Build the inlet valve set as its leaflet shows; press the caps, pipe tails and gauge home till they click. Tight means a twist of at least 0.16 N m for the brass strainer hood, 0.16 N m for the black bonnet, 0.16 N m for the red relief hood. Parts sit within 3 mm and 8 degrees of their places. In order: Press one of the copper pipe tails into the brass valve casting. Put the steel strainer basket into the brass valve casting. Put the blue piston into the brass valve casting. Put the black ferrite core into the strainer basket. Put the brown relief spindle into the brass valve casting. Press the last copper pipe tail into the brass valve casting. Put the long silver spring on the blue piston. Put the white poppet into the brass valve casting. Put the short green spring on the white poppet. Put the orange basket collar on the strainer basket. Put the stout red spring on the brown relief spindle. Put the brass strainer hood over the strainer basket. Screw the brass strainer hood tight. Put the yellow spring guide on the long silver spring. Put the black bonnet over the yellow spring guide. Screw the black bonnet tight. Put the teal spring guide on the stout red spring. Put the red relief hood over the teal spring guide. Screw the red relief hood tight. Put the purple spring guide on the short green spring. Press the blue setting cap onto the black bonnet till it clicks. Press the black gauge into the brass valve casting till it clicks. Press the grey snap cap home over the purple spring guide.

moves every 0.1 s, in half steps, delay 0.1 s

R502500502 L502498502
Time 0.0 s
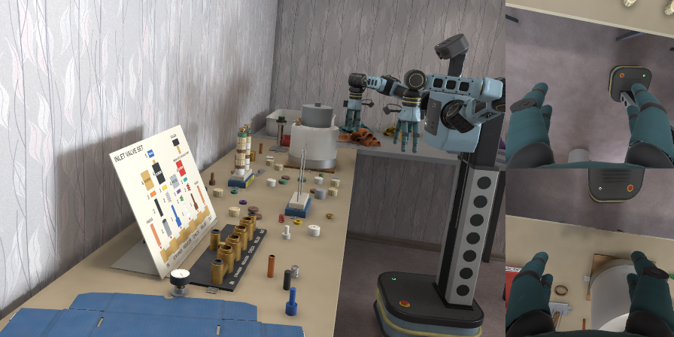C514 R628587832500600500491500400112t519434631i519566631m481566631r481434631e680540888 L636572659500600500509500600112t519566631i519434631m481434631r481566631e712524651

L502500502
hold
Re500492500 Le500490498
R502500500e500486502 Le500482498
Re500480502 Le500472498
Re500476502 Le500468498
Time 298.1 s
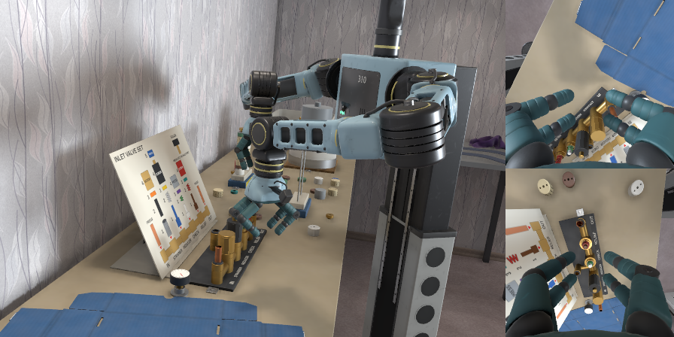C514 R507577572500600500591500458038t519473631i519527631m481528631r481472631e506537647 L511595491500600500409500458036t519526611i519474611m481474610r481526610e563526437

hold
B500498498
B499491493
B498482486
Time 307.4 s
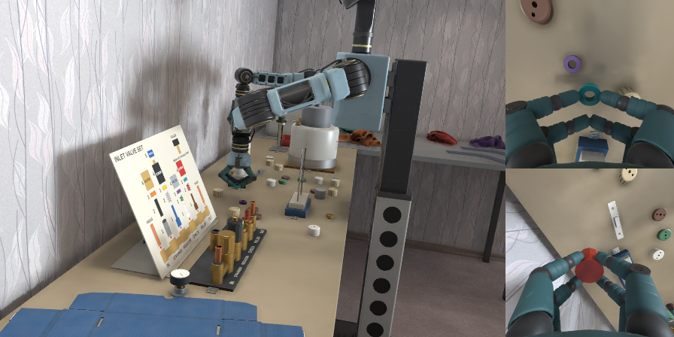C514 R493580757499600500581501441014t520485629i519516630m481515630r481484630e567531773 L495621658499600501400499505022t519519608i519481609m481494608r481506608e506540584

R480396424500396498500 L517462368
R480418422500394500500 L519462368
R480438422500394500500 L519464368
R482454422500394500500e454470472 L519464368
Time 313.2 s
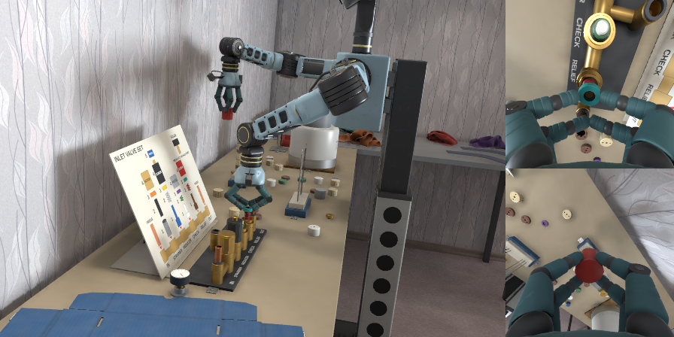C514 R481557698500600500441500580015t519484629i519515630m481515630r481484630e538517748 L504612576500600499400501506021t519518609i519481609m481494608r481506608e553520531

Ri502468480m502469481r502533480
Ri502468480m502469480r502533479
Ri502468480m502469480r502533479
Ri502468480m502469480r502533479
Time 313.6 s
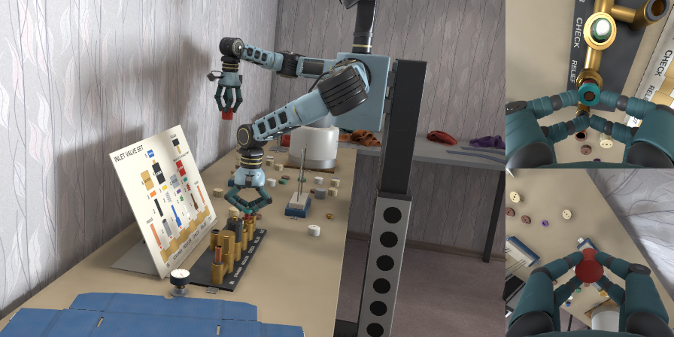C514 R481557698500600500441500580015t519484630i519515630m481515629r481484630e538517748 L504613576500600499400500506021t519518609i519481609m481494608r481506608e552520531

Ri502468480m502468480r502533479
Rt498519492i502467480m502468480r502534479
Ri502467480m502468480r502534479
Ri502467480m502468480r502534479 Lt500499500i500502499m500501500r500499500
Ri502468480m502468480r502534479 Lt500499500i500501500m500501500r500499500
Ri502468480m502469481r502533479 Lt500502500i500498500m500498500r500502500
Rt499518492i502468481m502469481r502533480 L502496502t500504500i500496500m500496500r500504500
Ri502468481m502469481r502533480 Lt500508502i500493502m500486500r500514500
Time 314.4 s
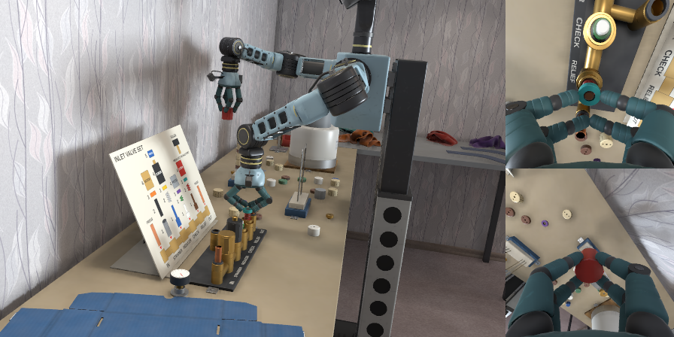C514 R481557698500600500441500580015t519484630i519515630m481515629r481483630e538517748 L504613576500600499400500506025t519520609i519479609m481492608r481508608e552520531

Ri502468481m502469481r502533480 Lt500509504i500491504m500482502r500518502
Ri502468480m502469481r502533479 L504488504t500504501i500496502
Rt498518492i502468480m502469481r502533479 L504466512i500499499
Ri502468480m502469481r502533479 L502452538500504500500i500501499
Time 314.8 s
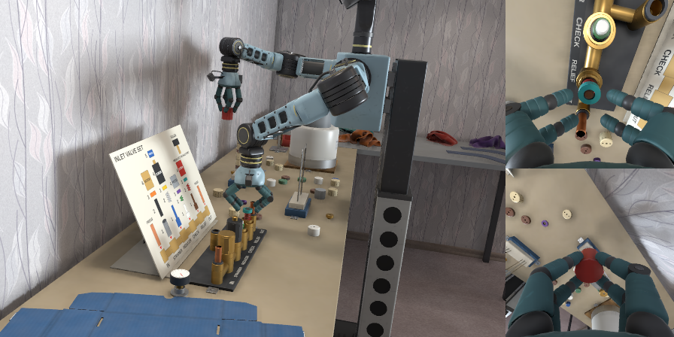C514 R481557698500600500441500580015t519484630i519515630m481515629r481483630e538517748 L504611576500600499400500506038t519527611i519473611m481476610r481524610e553519531

Ri502468480m502469481r502533479 L502456580500510500500i500501499
Ri502468480m502469481r502533479 L499472622500516500500
Ri502468480m502468481r502534479 L499490650500520500500e386532545
Ri502468480m502468481r502534479 L499506664500520500500e366534565
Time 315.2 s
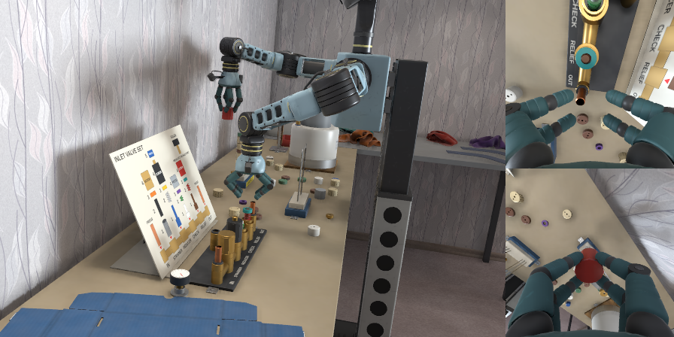C514 R481557698499600500441500580015t519484630i519515630m481515629r481483630e538517748 L503606592500600499401500512036t519526610i519474611m481474610r481526610e544522534

Ri502468480m502468480r502534479 L499516666502522500500e362538587
Ri502468480m502469480r502534479 L501524666502522502500e365540605
Ri502468480m502469481r502534479 L503528666502522500500
Ri502468480m502469481r502534479 L503532666502522500500
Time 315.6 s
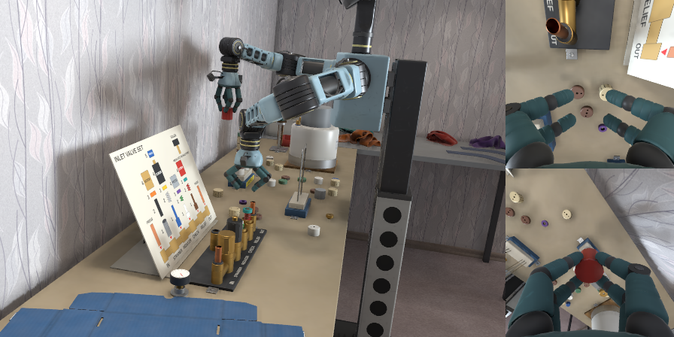C514 R481557698499600500441500580015t519484630i519515630m481515629r481484630e538517748 L503609617500600499403501524036t519526610i519474611m481474610r481526610e523528549

Ri502468480m502468481r502534479 L501538666502520500500
Ri502468480m502468481r502534479 L501544662502520502500
Ri502468480m502469481r502534479 L501552654502518502500
Ri502468480m502469481r502534479 L501556632504516502500
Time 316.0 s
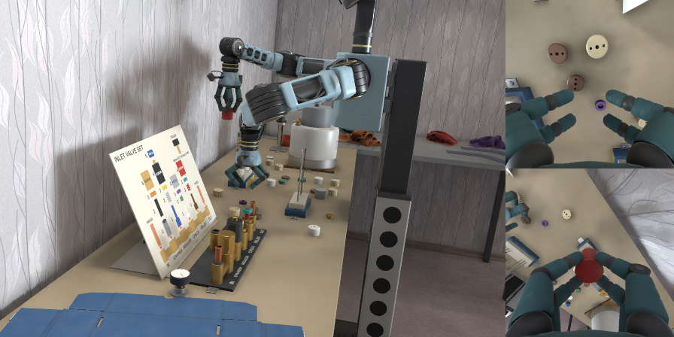C514 R481557698499600500441500580015t519484630i519515630m481515629r481483630e538517748 L502616642500600499406501534036t519526610i519474611m481474610r481526610e509536571

Ri502468480m502469481r502534479 L503556598504512502500
Ri502468480m502469481r502534479 L502550562
Ri502468480m502469481r502534479 L502542532502504502500
Ri502468480m502469481r502534479 L502530514
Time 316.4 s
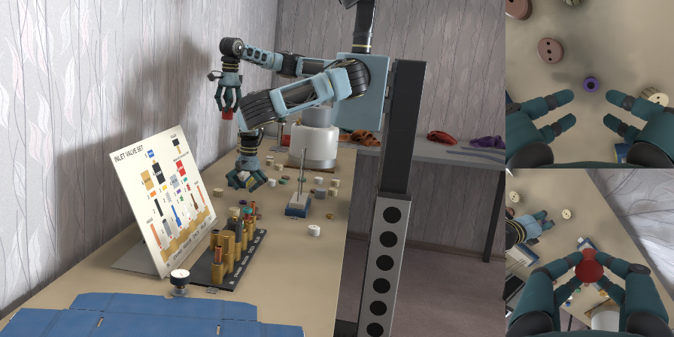C514 R481557699499600500441500580015t519484630i519515630m481515629r481484630e538517748 L502624655500600499408500539036t519526610i519474611m481474610r481526610e507542584

Ri502468480m502469481r502534479 L502518504
Ri502468480m502469481r502534479
Ri502468480m502469481r502534479
Ri502468480m502469481r502534479
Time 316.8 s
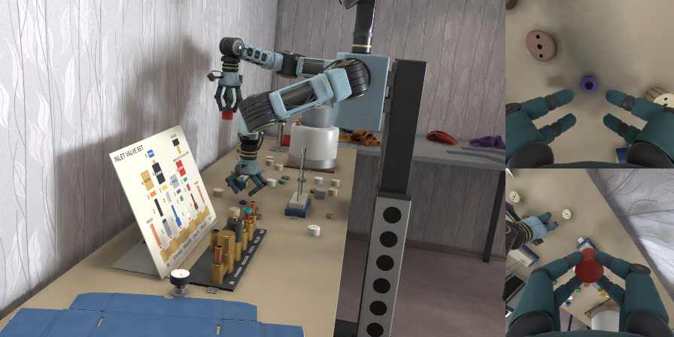C514 R481557699499600500441500580015t519484630i519515630m481515629r481484630e538517748 L502627656499600500408500540036t519526610i519474611m481474610r481526610e507543585

Ri502468480m502469481r502534479
Ri502468480m502469481r502534479
Ri502468480m502469480r502534478
Ri502468480m502469480r502534478
Ri502468480m502469480r502534478
Ri502468480m502468480r502534478
Ri502468480m502468480r502534478
Ri502467480m502468480r502534478
Ri502467480m502468480r502534478
Ri502468480m502468480r502534478
Ri502468480m502468480r502534478 L502500498
Ri502468480m502468480r502534478
Ri502468480m502468480r502534478
Ri502468480m502468480r502534478
Ri502468480m502468480r502534478
Ri502468480m502468480r502534478
Ri502468480m502468480r502534478
Ri502468480m502468480r502534478
Ri502468480m502468480r502534478 L502512500
Ri502468480m502468480r502534478 L502526500500502498500e500506510
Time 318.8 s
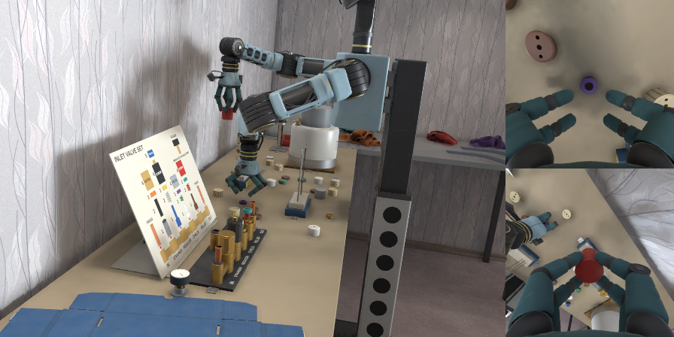C514 R481557699499600500441500580015t519484630i519515630m481515629r481484630e538517748 L502627656499600500408499540036t519526610i519474611m481474610r481526610e507543585

Ri502468480m502468480r502534478 L504536500
Ri502468480m502468480r502534478 L504536500
Ri502468480m502468480r502534478 L504530500
Ri502468480m502468480r502534478 L502522498
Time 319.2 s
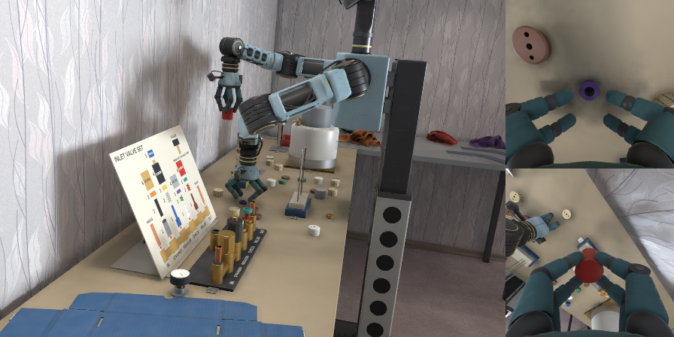C514 R481557699500600500441500580015t519484630i519515630m481515629r481484630e538517748 L502633656500600500409501540036t519526610i519474611m481474610r481526610e508545587

Ri502468480m502468481r502534478 L502514500
Ri502468480m502468481r502534478
Ri502468480m502468481r502534478
Ri502468480m502468480r502534478
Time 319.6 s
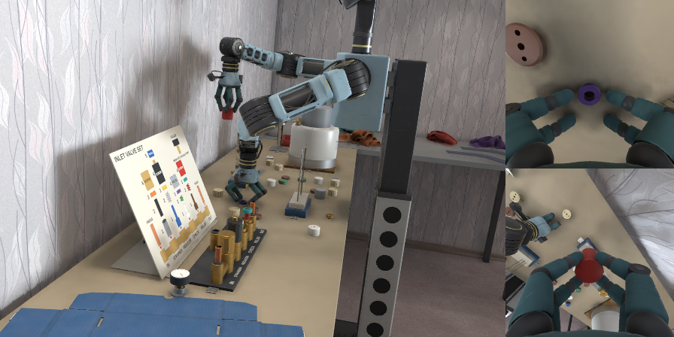C514 R481557698499600500441500580015t519484630i519515630m481515629r481484630e538517748 L502634656500600500408500540036t519526610i519474610m481474610r481526610e508546587

Ri502468480m502468481r502534478
Ri502468480m502468481r502534478
Ri502468480m503468481r502534478
Ri503468480m503468481r502534478
Ri503468480m503468481r502534478
Ri503468480m503468481r502534478 Lr500501501
Ri503468480m503468481r502534478 Lm500499501
Ri503468480m503468481r502534478 Lt500501501i500499501
Ri503468480m503468481r502534478 Lt500497499i500503499m500503499r500497499
Ri503468480m503468481r502534478 Lt500496499i500504499
Ri503468480m503468481r502534478
Ri503468480m503468481r502534478 L504502498t500494499i500504499m500504499r500496499
Ri503468480m503468480r502534477 Lt500495500i500505500m500505500r500495500
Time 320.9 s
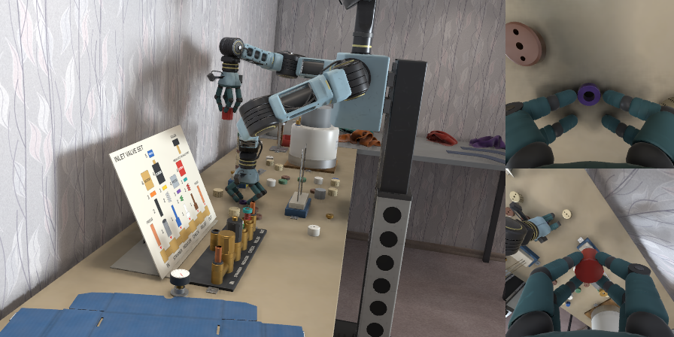C514 R481557699500600500441500580015t519484630i519515630m481515629r481484630e538517748 L502634656500600500409500540028t519522609i519478609m481477609r481523609e508546587

Ri503468480m503468480r502534477 Lt500495500i500505500m500505500r500495500
Ri503468480m503468481r502534478 Lt500501500i500499500m500505500r500495500
Ri503467480m503468481r502534478 Lt500501500i500499500m500505500r500495500
Ri503467479m503468480r502535477 Lm500505500r500495500
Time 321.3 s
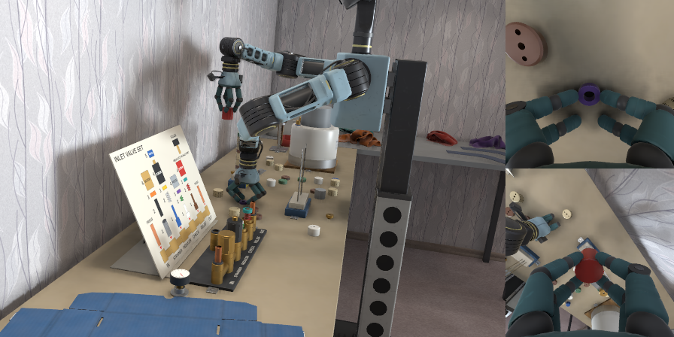C514 R481557699499600500441500580015t519484630i519515630m481515629r481484629e538517748 L503634656500600500409500540025t519520609i519479609m481483609r481517609e508546587

Ri503467479m503468480r502535477 Lm500505500r500495500
Ri503467479m503468480r503535477 L502498498m500505500r500495500
Ri503467479m503468480r503535477 L502480494m500505500r500495500
Ri503467479m503468480r503535477 L502458486502498500500m500505500r500495500
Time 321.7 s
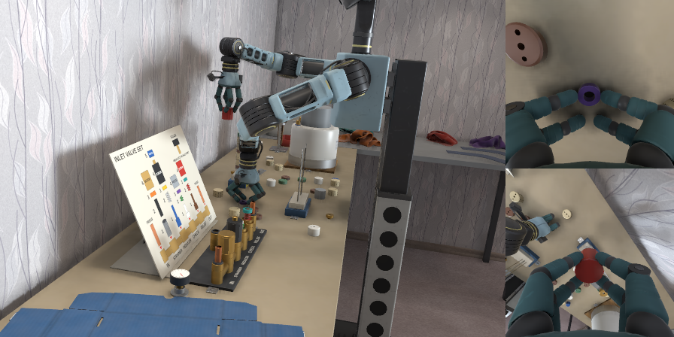C514 R481557699499600500441500580015t519484630i519515630m481515629r481484629e538517748 L503634655500600500409500540026t519520609i519478609m481488609r481511609e508546587

Ri503467479m503468480r503535477 L502432458502494500500m500505500r500495500
Ri503467479m503468480r503535477 L504416426500490500500m500505500r500495500
Ri503467479m503468480r503535477 L507412398500488500500i500501500m500501500r500499500
Ri503467479m503468480r503535477 L507410382500486500500t500498498i500504498m500501498r500499498
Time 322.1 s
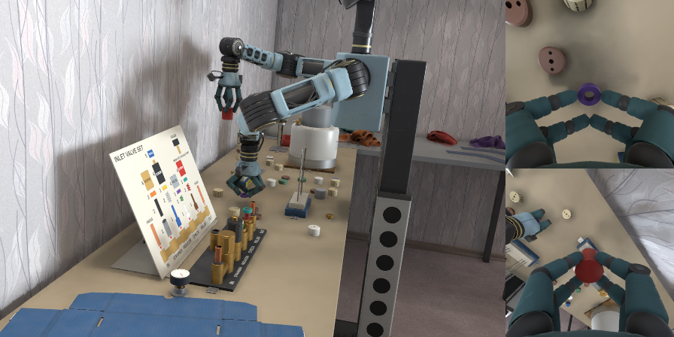C514 R481557699500600500441500580015t519484630i519515630m481515629r481484629e538517748 L503623647500600501407500537026t519520609i519478609m481493609r481507609e509540575

Ri503467479m503468480r503535477 L509412372498484500500m500501498r500499498
Ri503467479m503468480r503535477 L509416370498484498500t500497499i500504498m500502498r500498498
Ri503467479m503468480r503535477 L509422378498484498500
Ri503467479m503468480r503535477 L509432390498486498500
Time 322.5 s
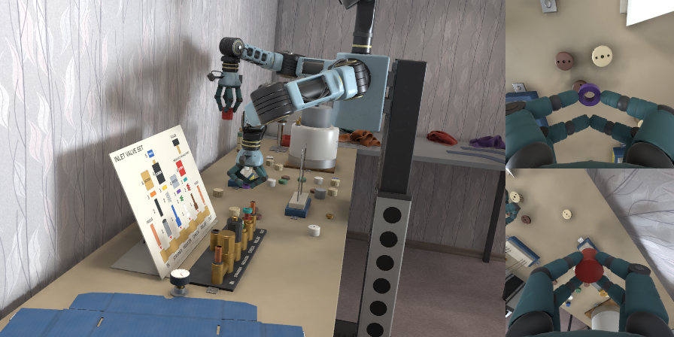C514 R481557698500600500441500580015t519484630i519515630m481515629r481484629e538517748 L504609627500600501404500529023t519519609i519480609m481493608r481507608e518531555

Ri503467479m503468480r503535477 L506448416m500502499r500498499
Ri503467479m503468480r503535477 L504464442498494500500
Ri503467479m503468480r503535477 L502478468498496500500t500498499
Ri503467479m503468480r503535477
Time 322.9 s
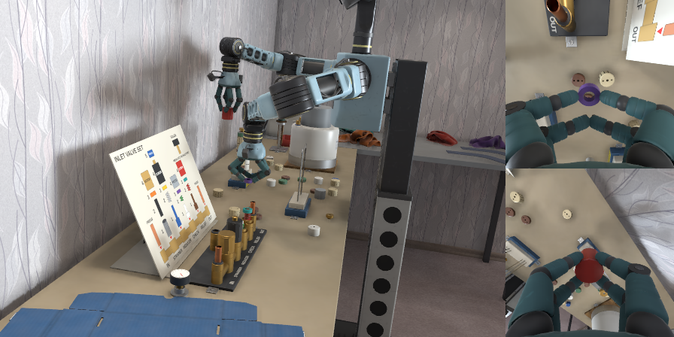C514 R481557698500600500441500580015t519484630i519515630m481515629r481484629e538517748 L504603616500600501403500524023t519519609i519480609m481493608r481507608e526526545

Ri503467479m503468480r503535477
Ri503467479m503468480r503535477
Ri503467479m503468480r503535477
Ri503467479m503468480r503535477
Ri503467479m503468480r503535477
Ri503467479m503468480r503535477 B498504500
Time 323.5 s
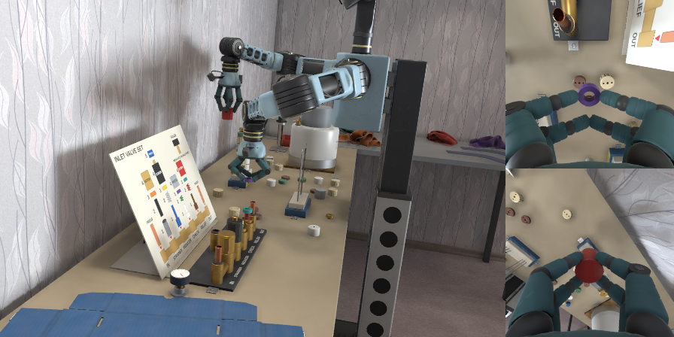C514 R481557698499600500441500580015t519484630i519515630m481515629r481484629e538517748 L504602615500600500403500524023t519519609i519480609m481493608r481507608e527526545

Ri503467479m503468480r503535477 B495512500
Ri503467479m503468480r503535477 L504500498 B491522500
Ri503467479m503468480r503535477 B488532500
R502496488502500500500i503467479m503468480r503535477 B485540501
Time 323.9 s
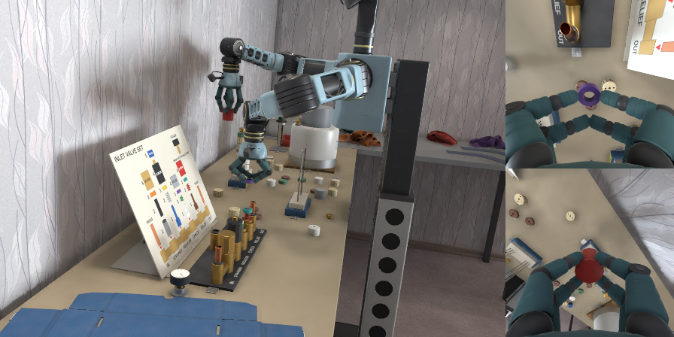C514 R483558691499600499441500580015t519484630i519515630m481515629r481484629e540517739 L506602607500600500403500524023t519519609i519480609m481493608r481507608e528526536

Ri503467479m503468480r503535477 B482547501
Ri503467479m503468480r503535477 B479552500
Ri503467479m503468480r503535477 B477556500
Ri503467479m503468480r503535477 B476559501
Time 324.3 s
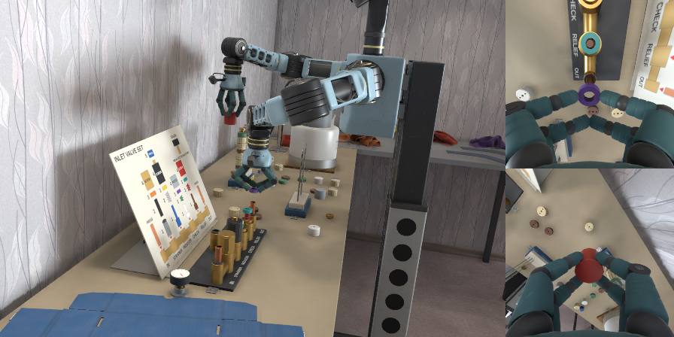C514 R485557666500600500440500580015t519484630i519515630m481515629r481484629e543517715 L509602583500600500403500524023t519519609i519480609m481493608r481507608e531526513

R504498500i503467479m503468480r503535477 B476561501
Ri503467479m503468480r503535477 B476562500
Ri503467479m503468480r503535477 B477560500
Ri503467479m503468480r503535477 B478557501
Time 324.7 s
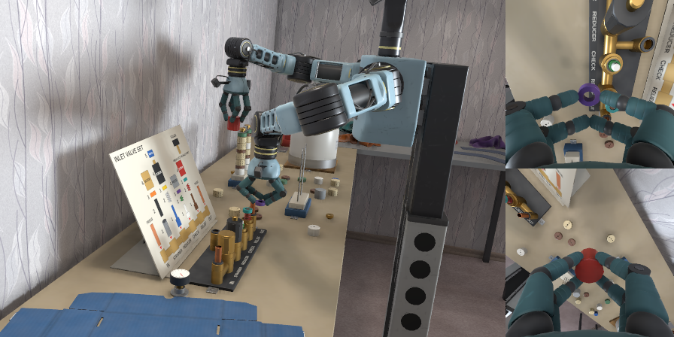C514 R489557638500600500440499580015t519484630i519515630m481515629r481484629e546517687 L513602554500600500403500524023t519519609i519480609m481493608r481507608e535526485

Ri503467479m503468480r503535477 B479552501
Ri503467479m503468480r503535477 B481546500
Ri503467479m503468480r503535477 B484539500
Ri503467479m503468480r503535477 B488531500
